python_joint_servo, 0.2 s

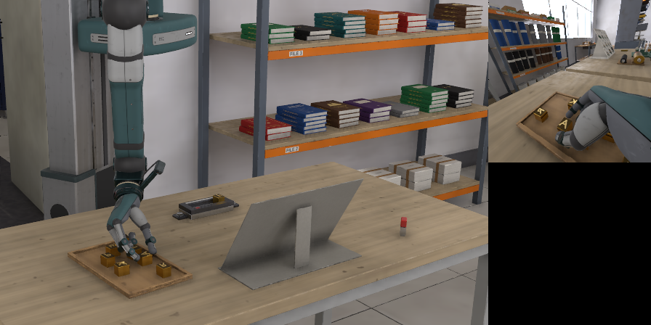R joints 60 92 103 -71 60, 329 -391 31, 70 -17 -70, -23 -97 0, 19, tips 15 24 124, 15 70 126, 6 44 74. Torso joints 935. Base. Camera 1153 -1647 676, -41 87 -29, 90 43 2
arm.servo_j([1.046, 1.610, 1.794, -1.242, 1.039])
arm.gripper.move(0.019)
arm.move_thumb(0.015, 0.024, 0.124)
arm.move_index(0.015, 0.070, 0.126)
arm.move_middle(0.006, 0.044, 0.074)
torso.move(0.935)
base.move(0.000, 0.000, 0.000)

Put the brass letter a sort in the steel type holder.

arm.servo_j([1.046, 1.610, 1.793, -1.241, 1.038])
arm.gripper.move(0.014)
arm.move_thumb(0.016, 0.029, 0.124)
arm.move_index(0.015, 0.063, 0.126)
